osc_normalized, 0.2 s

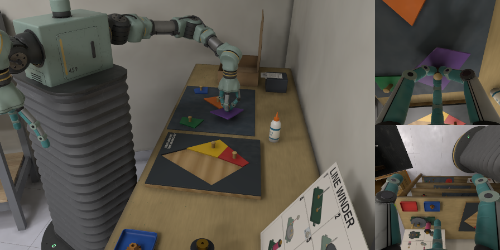R 355 -381 297, 0 0 -100, 0 100 0, 142, tips 0 -82 147, 71 41 147, -71 41 147. L 403 511 61, 0 0 -100, 60 80 0, 7, tips 0 11 145, 9 -5 144, -11 -6 144. Base. Camera 1135 -649 722, -56 67 -48, 77 64 -1

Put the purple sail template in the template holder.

[0.000, 0.000, 0.000, 0.000, 0.000, 0.000, -1.00, 0.000, 0.000, 0.000, 0.000, 0.000, 0.000, 0.000, 0.000, 0.000, 0.028, -0.205, 0.079, 0.000, 0.000, 0.000, 0.53, 0.000, 0.000, 0.000, 0.002, -0.004, 0.006, 0.000, 0.000, 0.000, 0.000, 0.000, 0.000]
